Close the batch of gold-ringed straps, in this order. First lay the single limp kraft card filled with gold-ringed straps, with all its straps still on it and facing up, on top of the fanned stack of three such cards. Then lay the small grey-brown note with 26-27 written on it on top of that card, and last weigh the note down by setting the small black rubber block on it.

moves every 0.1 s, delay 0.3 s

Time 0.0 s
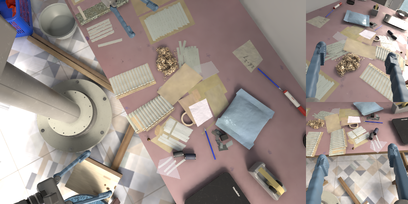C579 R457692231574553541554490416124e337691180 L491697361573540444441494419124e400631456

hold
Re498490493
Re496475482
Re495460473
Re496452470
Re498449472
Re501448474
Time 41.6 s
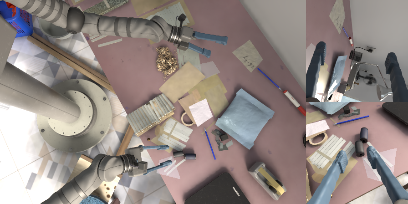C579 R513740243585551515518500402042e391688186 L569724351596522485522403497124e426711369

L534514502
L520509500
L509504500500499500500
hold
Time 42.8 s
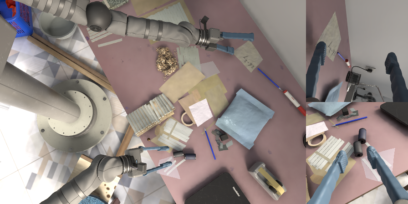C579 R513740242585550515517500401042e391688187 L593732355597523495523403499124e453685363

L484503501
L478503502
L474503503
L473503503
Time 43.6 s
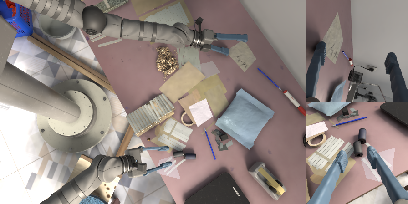C579 R513740242585550515517501401042e391688187 L584734356597523495523403499123e438702364

L483503502
L490503501
L496503500
hold
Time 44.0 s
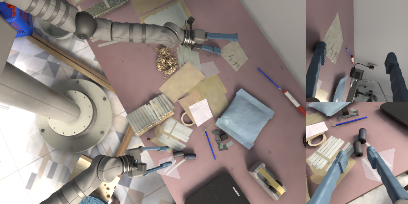C579 R513740242585550515517501401042e391688187 L576734357597523495523403499123e429709364

hold
L499495500502501501460
L499489499505502502460e498501502
L500489499510506502460e501500512
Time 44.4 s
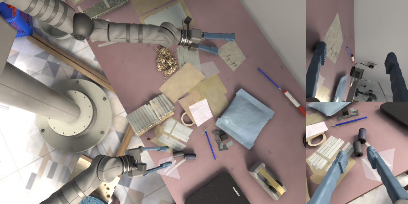C579 R513740242585550515517500401042e391688187 L575734357597523495523403499123e428710364

L500494499514509502500e503498523
L500500500517511502460e506496533
L500502499518511503460e507493536
L500504499518511503460e509491535
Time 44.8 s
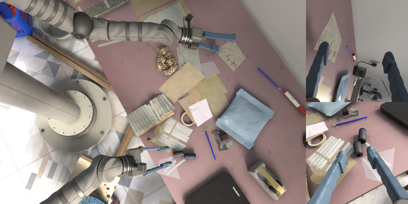C579 R513740242585550515517501401042e391688187 L575731356596526492525404487087e428710367

L500504499518512503463e510488534
L500504499518512503500
L500503499518512503500
L500504499518512503500
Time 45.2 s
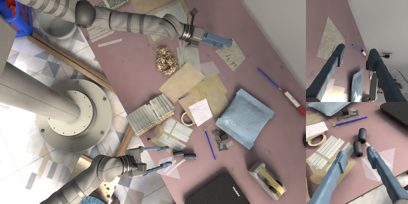C579 R513740242585550515517500401042e391688187 L575732356594532485525410463038e431707379

L500503500518512503500
L500504500518512503500
L500503500518512503500
L500504500518511504500
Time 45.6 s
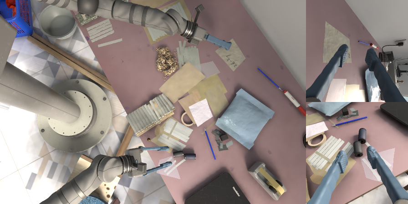C579 R513740242585550515517500401042e391688187 L575733356590539480521422441038e435701389

L500503500518511503500
L500503499519512503500
L500503500519512503500
L500503500518512504500
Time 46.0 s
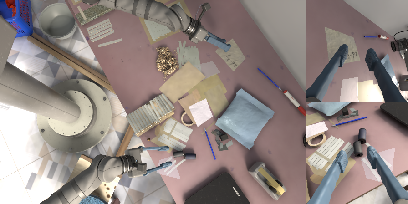C579 R513740242585550515517500401042e391688187 L575734356585547478514438423038e440695395

L500503500518511504500
L500503500518511503500
L500503500518511503500
L500503500518512503500e510488496
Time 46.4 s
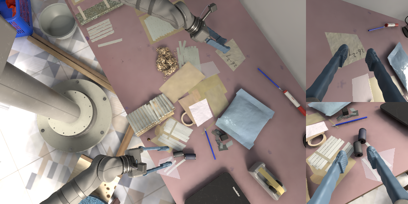C579 R513740242585550515517500401042e391688187 L575735356580555478504458409038e444688398

L500503500518512503500
L500504499518511503500
L500503500518510503500
L500503500515509503500
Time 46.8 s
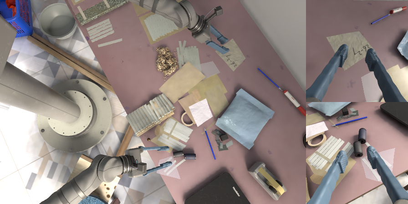C579 R513740242585550515517500401042e391688187 L575737356575563480491479403038e448684397

L500501500512507502500
hold
L500500500503502501500
hold
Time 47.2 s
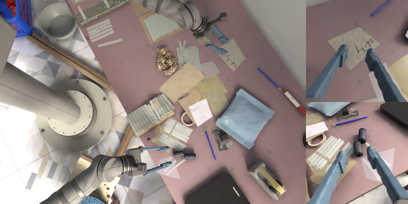C579 R513740242585550515517500401042e391688187 L575737356571569484481498402038e451680395

hold
hold
L507510500500498500500
L513520499500497500500
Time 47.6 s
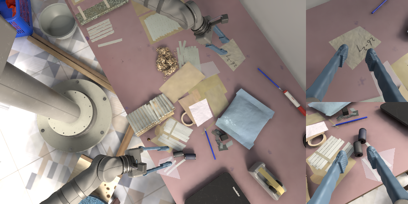C579 R513740242585550515517500401042e391688187 L575738356570570485479500402038e452680395

L516527499500496500500
L515527500500496500500
L510524500
L505518500
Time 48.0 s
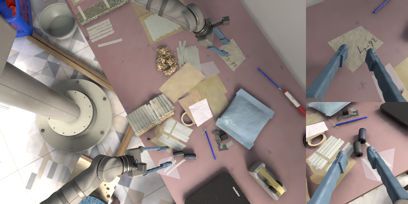C579 R513740242585550515517500401042e391688187 L578743355570570487482500402038e454679387

L501511500
hold
L499506501501499500490
L499506501500499500490
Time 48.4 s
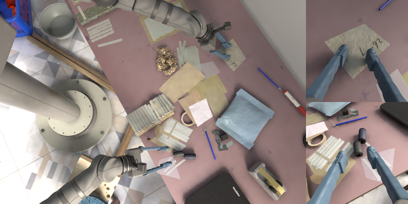C579 R513740242585550515517500401042e391688187 L581749355571570488484500401038e457678378

L499506501500500500490
L499506501500500500490
L498506501501500501490
L498506500501500501490
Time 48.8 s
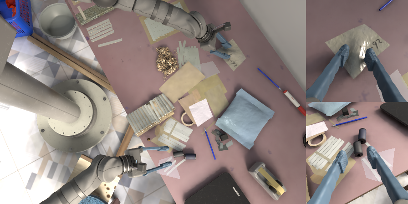C579 R513740242585550515517500401042e391688187 L581749355571569489484500401028e457678378

L498505500500500501491
L498505501500500500493
L498505502500500500495
hold
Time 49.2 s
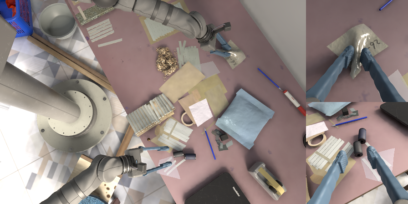C579 R513740242585550515517500401042e391688187 L581749355571569489484500401010e457678378

hold
hold
hold
hold
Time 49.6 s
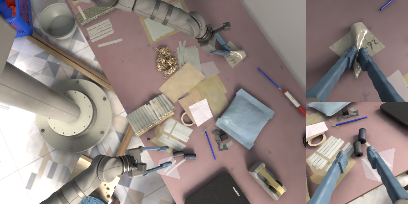C579 R513740242585550515517500401042e391688187 L581749356572569489484500401002e457678378

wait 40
L499503500
L499497500
L498488500
L496479500
L493472501
L487469503
L481468504
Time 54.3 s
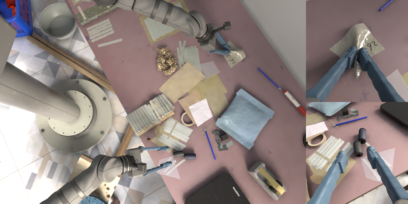C579 R513740242585550515517501401042e391688187 L581746355571569489484500401002e456679382

L480471504
L482477503
L489486501
hold
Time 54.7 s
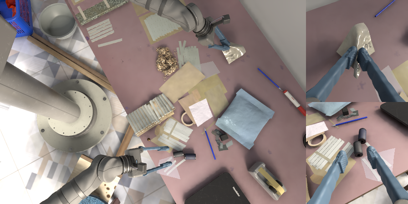C579 R513740242585550515517501401042e391688187 L575735357571569489485500401002e452680395

hold
hold
L490499492500500501500
L479498483
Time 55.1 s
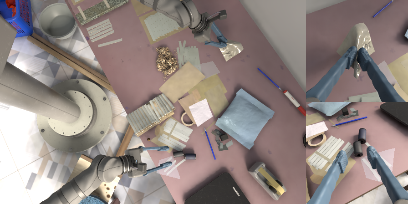C579 R513740242585550515517500401042e391688187 L572732357571569489484500401002e450680399

L467498473500500502500
L460498467
L456498464501500502500
L455497463501500503500
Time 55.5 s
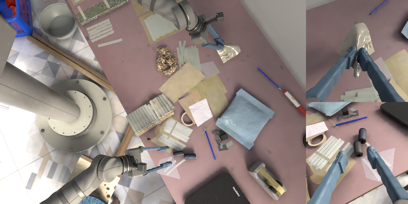C579 R513740242585550515517501401042e391688187 L566731352570570489484500401002e448682401

L455497463
L455497462500500503500e490516494
L454498462
L454497462500500503500
